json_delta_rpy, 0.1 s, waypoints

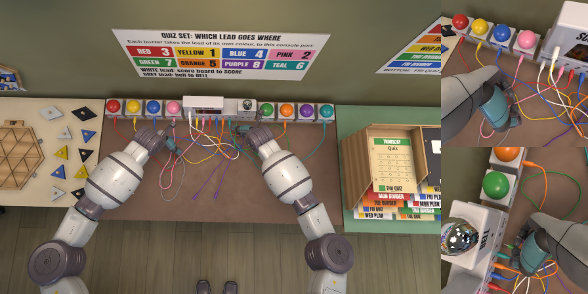R 975 -69 55, 37 73 -58, -1 -62 -79, 0, tips 24 46 133, 27 71 136, 9 56 79. L 864 181 94, -26 -54 -80, -57 -58 58, 10, tips 24 -36 133, 26 -80 135, 9 -55 93. Base. Camera 627 -4 1236, 22 0 -98, 2 -100 1

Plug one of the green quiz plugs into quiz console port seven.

{"right": {"position": {"x": 0.5, "y": 0.4, "z": -0.7}, "rotation": {"roll": -0.1, "pitch": 1.2, "yaw": 1.5}, "thumb": {"thumb_x": 2.0, "thumb_y": 9.2, "thumb_z": -4.7}, "index": {"index_x": 1.6, "index_y": -9.2, "index_z": -5.6}, "middle": {"middle_x": 0.0, "middle_y": -0.5, "middle_z": -0.5}}, "left": {"position": {"x": -0.1, "y": -0.8, "z": 0.4}, "rotation": {"roll": 0.5, "pitch": -0.6, "yaw": -0.2}, "thumb": {"thumb_x": -0.3, "thumb_y": 0.9, "thumb_z": 0.0}, "index": {"index_x": -0.5, "index_y": -0.2, "index_z": 0.6}, "middle": {"middle_x": 0.0, "middle_y": 0.0, "middle_z": 0.1}}, "base": {"forward": 0.1, "left": -0.4, "turn_left": 0.0}}
